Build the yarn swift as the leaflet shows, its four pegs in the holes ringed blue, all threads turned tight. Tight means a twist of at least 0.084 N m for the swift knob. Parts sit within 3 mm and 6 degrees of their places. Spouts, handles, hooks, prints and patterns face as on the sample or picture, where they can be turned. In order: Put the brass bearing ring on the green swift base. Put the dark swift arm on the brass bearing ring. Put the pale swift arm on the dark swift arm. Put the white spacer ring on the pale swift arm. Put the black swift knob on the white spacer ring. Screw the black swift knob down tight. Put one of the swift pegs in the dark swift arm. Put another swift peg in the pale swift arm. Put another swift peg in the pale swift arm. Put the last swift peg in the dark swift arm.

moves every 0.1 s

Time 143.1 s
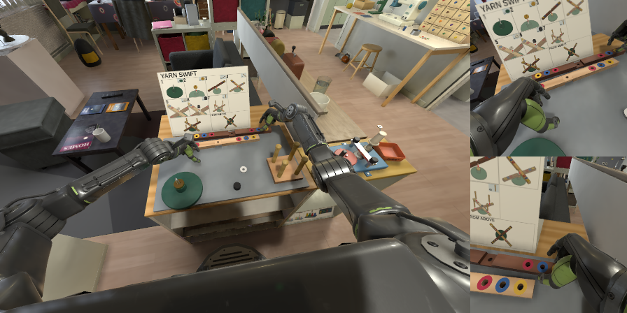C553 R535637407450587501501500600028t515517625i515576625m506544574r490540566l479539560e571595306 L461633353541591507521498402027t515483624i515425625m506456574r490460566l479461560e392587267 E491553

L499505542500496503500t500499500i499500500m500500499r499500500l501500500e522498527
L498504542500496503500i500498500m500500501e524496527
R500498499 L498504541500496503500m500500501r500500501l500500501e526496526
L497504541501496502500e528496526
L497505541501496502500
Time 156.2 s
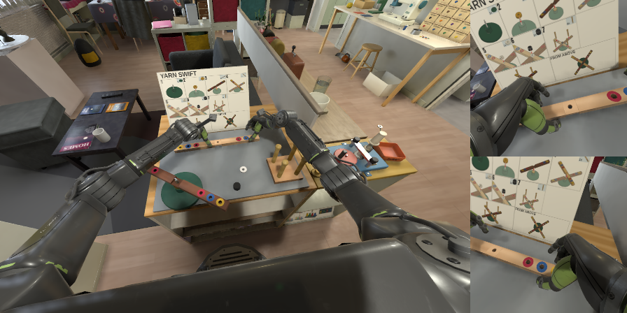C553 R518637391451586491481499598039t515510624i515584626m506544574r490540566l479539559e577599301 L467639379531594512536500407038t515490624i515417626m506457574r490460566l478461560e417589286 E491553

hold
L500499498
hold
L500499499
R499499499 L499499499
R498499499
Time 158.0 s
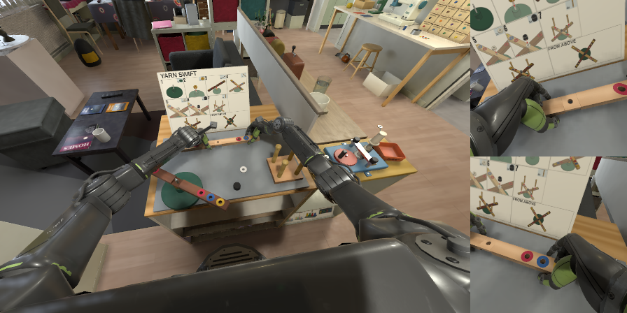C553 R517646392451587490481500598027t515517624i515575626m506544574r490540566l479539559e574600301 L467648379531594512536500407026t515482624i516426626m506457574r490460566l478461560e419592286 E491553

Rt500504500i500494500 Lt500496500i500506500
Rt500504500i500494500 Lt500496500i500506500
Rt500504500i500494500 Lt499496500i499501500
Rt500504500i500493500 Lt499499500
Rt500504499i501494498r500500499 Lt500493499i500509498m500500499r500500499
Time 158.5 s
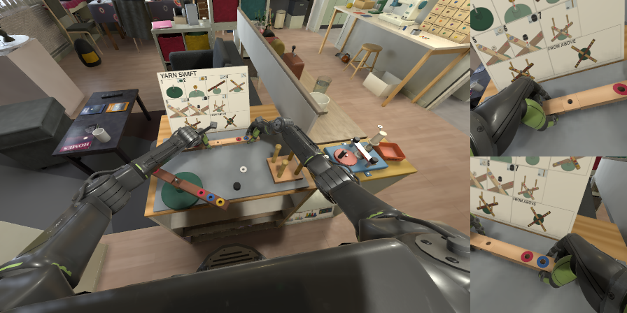C553 R517646392451587491481500598018t515522625i515567626m506544574r490540566l479539559e574600301 L467648379531594512536500407019t515478625i515431626m506457574r490460566l478461560e419592286 E491553

Rt501512498i502487496m500500498r500500498l500501498 Lt501486497i502517495m500500497r500500497l501500497
Rt501520495i503481493m500500497r500500497l501500497 Lt502480495i503522493
R501497499t501521495m500500497r500500497l501500497 Lm500500497r500500497
Rt501522494i503480493m500500497r500500497l501500497 Lt502479494m500500497r500500497l501499497
Rm500500497r500500497 Li503520494m500500497r500500497
R500498499m500500497r500500497l500500498 L499499499m500500497r500500497
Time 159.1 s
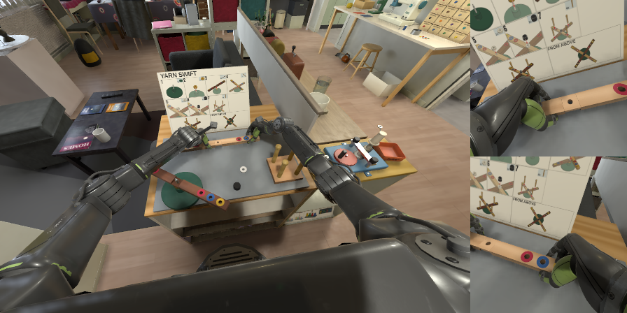C553 R517646392451587490481500598017t515523624i515565625m507544570r490540562l479539556e574600301 L467648379531594512536500407016t515477624i515434625m507457570r490460562l479461555e419592286 E491553

Rm500500497r500500497l500500498 Lm500500497r500500497l500500498
R499492498500499499500 L499493498500499500500t502479494i504522493m500500497l500500498
R499482498t502522494i503479493m500500497r500501498l500501498 L498483497
R495472497500496500500 L496472490500496500500t503478494m500500497r500499498l500499498
R488466495500491500500m500500497r500501498 L492464479500491500500
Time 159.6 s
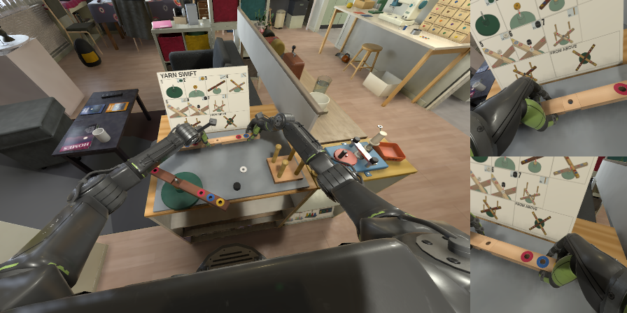C553 R517642391452587490479500598017t516523624i515565625m507544566r490540558l479540553e575599302 L467643378531594512537500407016t515477624i516434626m507457565r490460558l479460553e416591285 E491553

R482463493500487500500 L488463470500487500500
R478463491500485500500m500501498r500501499l500501499 L487464466500486500500t502478494m500499499r499499499l500499499e479495490
R476467490500485500500 L487467463500485500500e481495491
R473472488500484500500 L486471460499484500500e483498490
R471478484500484500500r499501499l500501499 L485477458499484500500m500499500r500498499e486501489
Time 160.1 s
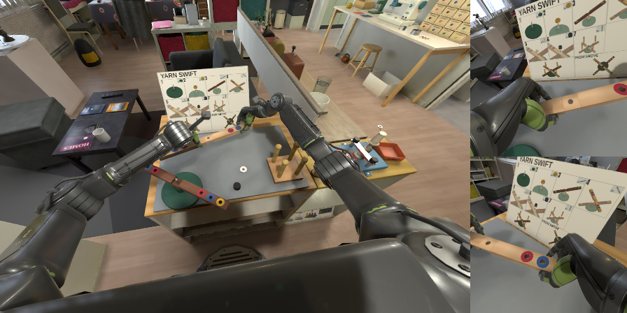C553 R505622386457587476453500588017t516523624i515565625m507545563r490541557l478541551e571592309 L460623360526594521562500422017t515477624i516434626m507456563r490459556l478459551e405589279 E491553

R468481481500484500500 L484482456499484500500e487503487
R467486479500484500500 L484487454499484500500e488505486
R465491477499484501500 L484492453499484500500e489506485
R464495475499485500500 L484496453499484500500e490507484
R463497474500485500500 L484498453500485500500e491508483
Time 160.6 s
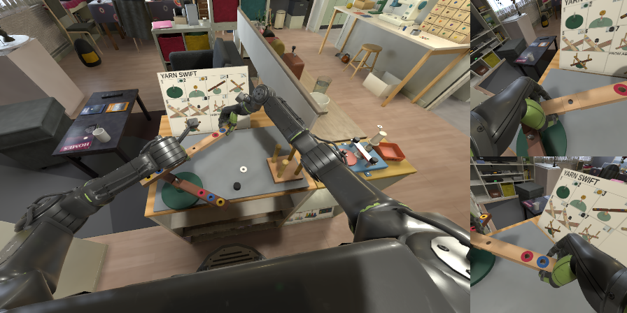C553 R487617374466587464429501570017t516523624i515565625m507545563r490542556l478542551e561589312 L451617336519594528583500444017t515477624i516434626m507455563r490457556l478458551e399592271 E491553

R466499474500486500500 L487499457500486500500e484488494
R470499477500488500500 L489499463499488500500e477458510
R473498479500490501500 L490498467499489500500e478444517
R472500478499489501500 L489500467499489500500e485446515
R470502476500488500500 L489502465499488500500e491453513
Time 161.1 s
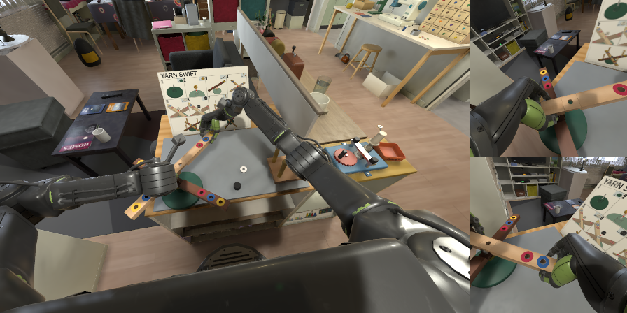C553 R472617363474587457416501554017t515523624i515565625m507545563r490542556l478542551e550588313 L445617318513594532592500462017t515477624i516434626m507455563r490457556l478458551e389573273 E491553

R475506479500491500500 L490507470499490500500e497466510
R486512487500495500500 L494513482499494500500e500486505
R496512494 L499512492
hold
R502500500
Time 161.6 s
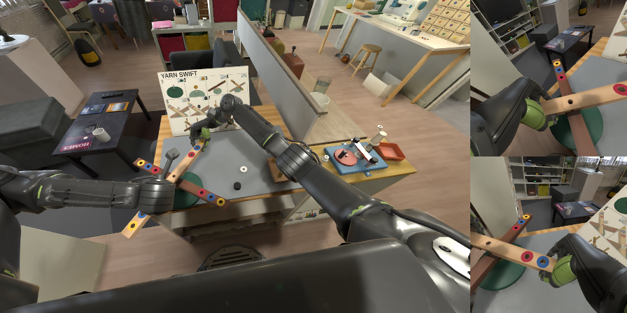C553 R463622356480587454410502543017t515523624i515565625m507545563r490542556l478542551e544589311 L441622307509594532596500473017t515477624i516434626m507455563r490457556l478458551e389566276 E491553

L501498499499500500500
hold
hold
hold
L501499499
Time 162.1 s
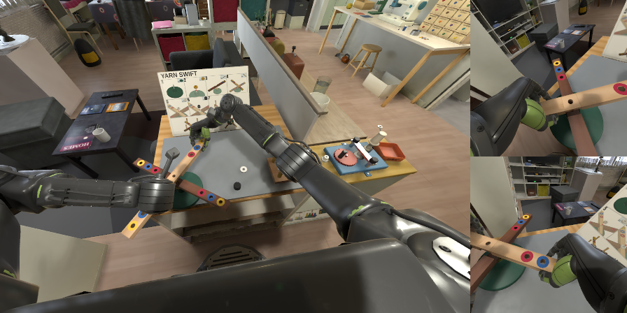C553 R463622356480587455410501543017t515523624i515565625m507545563r490542556l478542551e544589312 L441622307509594532596499473017t516477624i516434626m507455563r490457556l478458551e389565276 E491553

R502499499 L501500499500500501500
R502500498501500501500 L501501498501500501500
R502502498 L501502498
R502503499 L501503499
R502504499 L501504499
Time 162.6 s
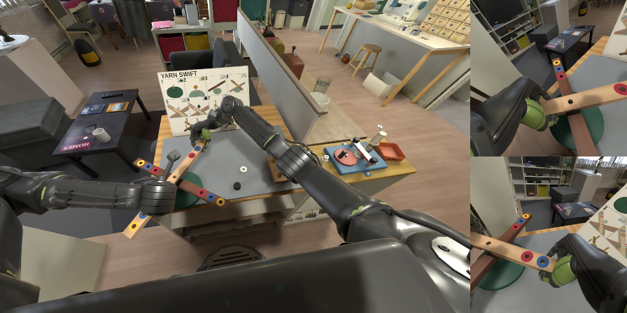C553 R463623356479587455410500543017t516523624i515565625m507545563r490542556l478542551e545590311 L441624307509594532596500473017t515477624i516434626m507455563r490457556l478458551e389567276 E491553

R502504499 L501504499
R502504499 L501503499
R501504499 L501503499
R501504499 L501504498
R501504499 L501504498
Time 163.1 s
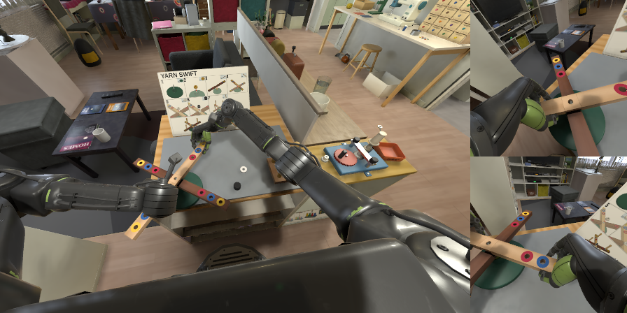C553 R463626355479587455410501543017t516523624i515565625m507545563r490542556l478542551e544591310 L441627307509594532596500473017t515477624i516434626m507455563r490457556l478458551e389568276 E491553

R501504499 L501503499
R501505499 L501505499
R501498499 L501498499
hold
hold
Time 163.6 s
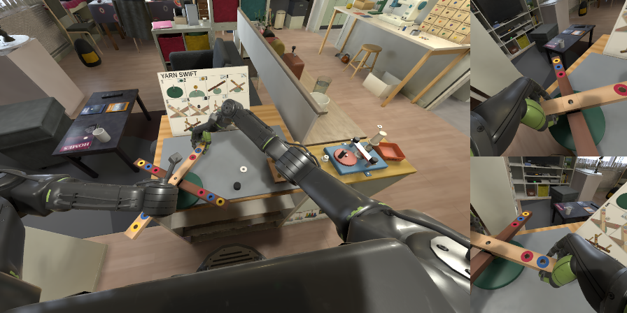C553 R463626356479587455410500543017t516523624i515565625m507545563r490542556l478542551e544591310 L441627307509594532596500473017t515477624i516434626m507455563r490457556l478458551e389568276 E491553

hold
hold
hold
R501497499 L500497499500500501500
R501495500500500501500 L500495499t503478494i502521493
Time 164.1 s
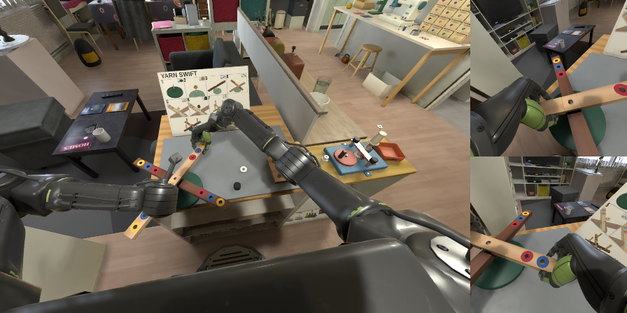C553 R463626355479587455410500543017t516523624i515565625m507545563r490542556l478542551e544591310 L441626307508594532596501473017t515477624i516434626m507455563r490457556l478458551e389568276 E491553

hold
hold
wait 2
R503499499501500499500 L502500498500499500500
R503500499 L503501498
R503502499 L502502499
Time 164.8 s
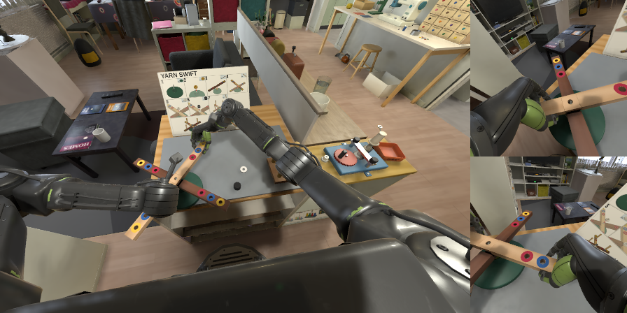C553 R463626355479587456410500543017t516523624i515565625m507545563r490542556l478542551e544591310 L441626307508594532596501473017t515477624i515434626m507455563r490457556l478458551e390569276 E491553

R503503500 L501503499
R502503500 L501504499
R501503499500500500500 L501504498
R501503499 L501503498
R501503499 L501503499
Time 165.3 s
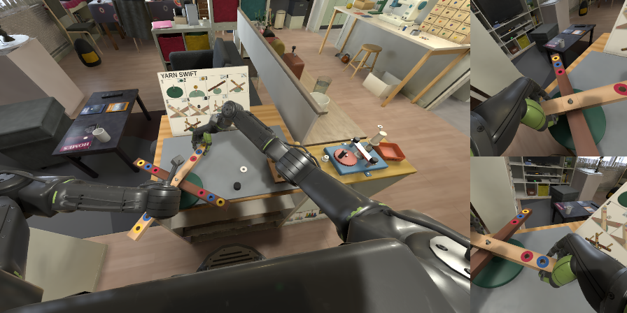C553 R463628355479587456410500543017t516523624i515565625m507545563r490542556l478542551e544591310 L441629307508594532596501473017t515477624i515434626m507455563r490457556l478458551e390570276 E491553

R502503499 L501503499
R502503499 L500502499
R501502499 L500502498
hold
L501499499
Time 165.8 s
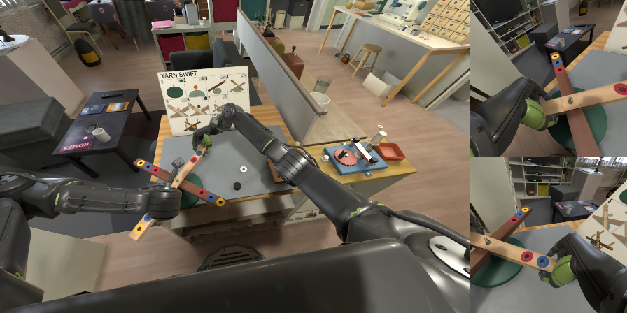C553 R463630355479587456410500543017t516523624i515565625m507545563r490542556l478542551e544592309 L441631307508594532596501473017t515477624i515434626m507455563r490457556l478458551e390571276 E491553

hold
Rt500523494r500501500
hold
L501499499501500500500t503480495i503518495
Lt502490499i501504500m500501501r500500501
Lt501509502i500486502m500500502r500502502l500500501
L500498499500499500500t500526501i499468499m500501508r500502506l501501503
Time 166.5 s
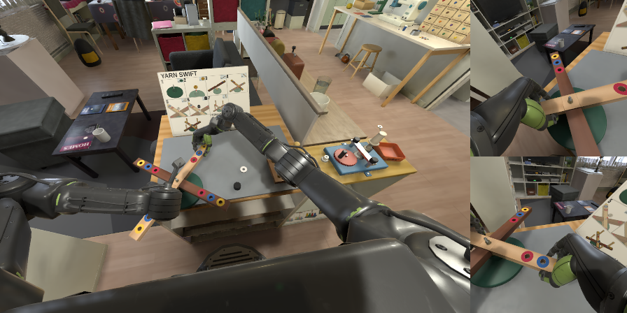C553 R463630355479587456410501543017t515523624i515566625m507545563r490543556l478542551e544592310 L441631307508594533596501473019t516477625i515431627m507455564r490458556l478458551e390571276 E491553

Lt499531499i499465497m500501509r500500506l501502506
R501499499 Lt500524497i501475496m500501508r500501504l501502507
Lt500514497i501490498r500500502
Li501496499r500500502l500500503
Li500499500r500500502
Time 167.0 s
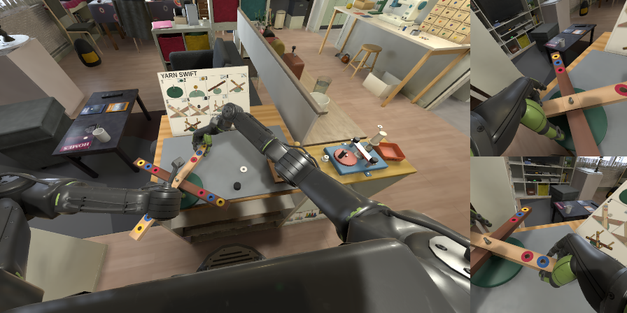C553 R463630356479587456410501543017t515523624i515566625m507545563r490543556l478542551e544592310 L441631307508594533597501474070t515511623i515394624m507457574r490459563l479461559e390571275 E491553

R501499499t501512497i502488497 L502495500500502500500t500486501i500511502r500501503l500500501
R501500499t500501500i500499500 L502486501501506499500t500483499i500512501
Rt500498500i500502500 L504479508501509499500t500485497i500513500e492481499
Rt500496500i500504500 L509476520501513499500t500490491i500511491e493476502
Rt500492500i500510500m500499502r500499502l500499501 L514478528502516498500t500489484i500513484e497479502
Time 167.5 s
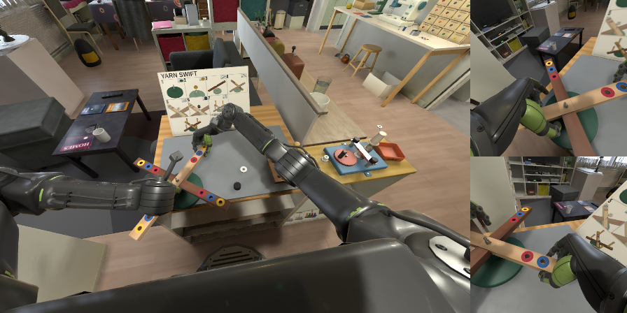C553 R463631356479587456410500543021t515521624i515569626m507545563r490543556l478542551e544592310 L443624312514594532592500461043t516493620i515412624m507457574r490460566l479461560e388565275 E491553

Rt500487500i500515500m500499506r500499504l500498504 L519484530502516498500t501490486i501511484e499485504
R503494498500501500500t500492500i500512500m500500507l501497504 L524490528502516498500t500496492i500503493e505490508
R507483497499505501500i500506500m500500506r500499506l501499505 L530496523502517498500t500499498i500501498e509495511
R518477494498509503500m500500506 L534501518502517498500t499497499i500503498e512501512
R535478487497511504500r500499505l500500503 L537504514502516498500t500498499i500503498e515503514
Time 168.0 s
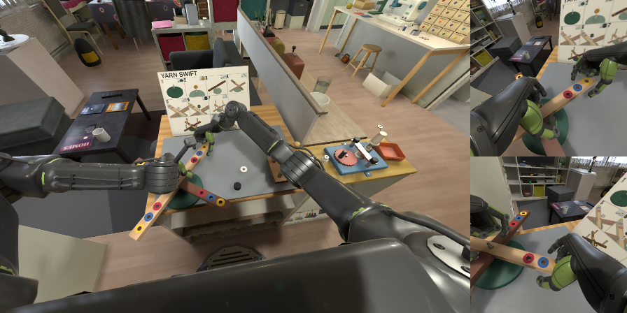C553 R467625354474586456413499550038t515511624i515583626m507544571r490541563l478540556e551595308 L457620326527592529575498434029t516484607i516422609m507457574r490460566l479461560e391560280 E491553

R547481482496512504500t500501500r500500502 L539506512502516498500t500496499i500503499r500500499l500500499e516505514
R550484480496513504500r500500502l500500502 L540509511502516498500t500500499i500499500r500500501l501500500e517506514
R550485480496513504500 L540511510502516498500t500501500i500499500l500500501e518506514
R549486480496513504500l501500501 L540512509502516497500i500499500r500500501l500500501
R549485480496513504500 L539514509502516497500
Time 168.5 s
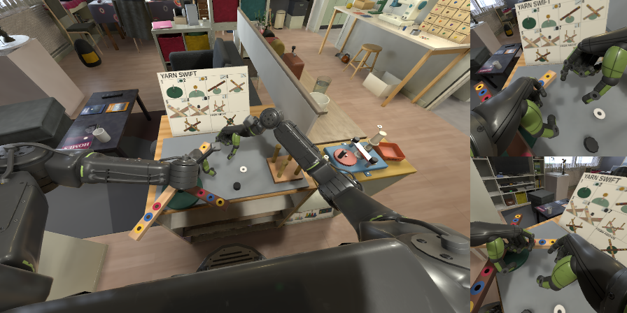C553 R492616345457581459428497569037t515511624i515583626m507544574r490540566l478540559e579604296 L479626333538590521552498415027t516482606i516424608m507457574r490460567l479461560e401564288 E491553

R549485480496513504500 L538516510502516498500e520510511
R549485480496513504500 L536518511502516498500e521508511
R549486480496512503500 L535520512502516498500e520510509
R547486481496512503500 L532522512502516498500e519512507
R543486482496511504500 L528522512502515498500e519512506
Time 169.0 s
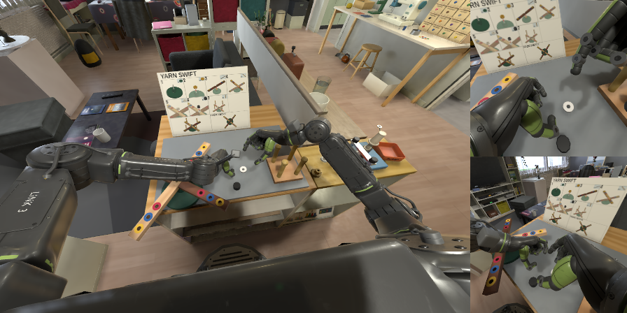C553 R518608335442575467448498585037t515511624i515583626m507544574r490540566l479539559e604602276 L499637339547588511524500403027t516483606i516424608m507457574r490460567l479461560e411569294 E491553

R537488484497510503500 L522522510501512498500e516511504
R528491487498507502500 L516518508501509498500e513509503
R517494492498504501500 L509512506501506498500
R507497496 L503505503
R501498499500501500500 L500500500500501500500
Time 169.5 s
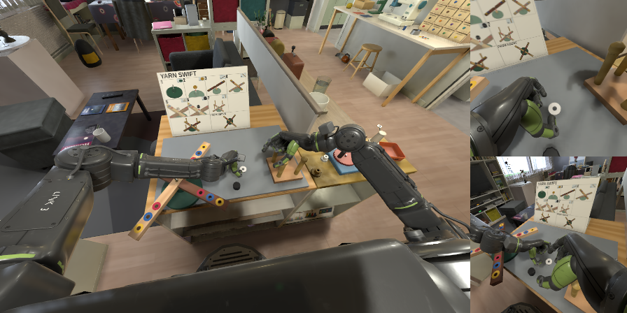C553 R531604331436571471459499591037t515511624i515583626m507544574r490540566l479539559e615597264 L507645343550586505508501400027t516483606i516424608m507457574r490460567l479461560e417573296 E491553

R499499499
hold
L500501499
L502505499
L504509499
